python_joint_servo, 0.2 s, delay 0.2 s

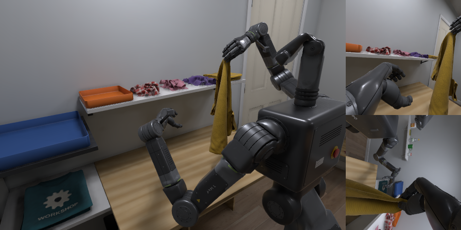R joints 103 30 -38 84 120 -88 -72, 413 -61 1401, 54 54 -65, -66 75 7, 0, tips 14 36 125, 20 49 125, 4 49 126, -13 47 122, -28 49 109. L joints 21 30 26 118 92 -80 17, 414 251 1152, 15 -85 -50, -86 14 -50, 56, tips 15 -11 124, 21 -82 125, 4 -82 125, -12 -82 122, -27 -85 109. Torso joints 318. Base. Camera -305 694 1493, 81 -47 -35, -52 -85 -5
right.servo_j([1.804, 0.516, -0.669, 1.462, 2.092, -1.541, -1.254])
right.gripper.move(0.000)
right.move_thumb(0.014, 0.036, 0.125)
right.move_index(0.020, 0.049, 0.125)
right.move_middle(0.004, 0.049, 0.126)
right.move_ring(-0.013, 0.047, 0.122)
right.move_little(-0.028, 0.049, 0.109)
left.servo_j([0.370, 0.529, 0.462, 2.066, 1.610, -1.389, 0.290])
left.gripper.move(0.056)
left.move_thumb(0.015, -0.011, 0.124)
left.move_index(0.021, -0.082, 0.125)
left.move_middle(0.004, -0.082, 0.125)
left.move_ring(-0.012, -0.082, 0.122)
left.move_little(-0.027, -0.085, 0.109)
torso.move(0.318)
base.move(0.000, 0.000, 0.000)

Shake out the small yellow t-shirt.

right.move_thumb(0.017, 0.057, 0.117)
right.move_index(0.020, 0.037, 0.121)
right.move_middle(0.005, 0.043, 0.123)
right.move_ring(-0.013, 0.048, 0.122)
left.move_index(0.021, -0.083, 0.125)
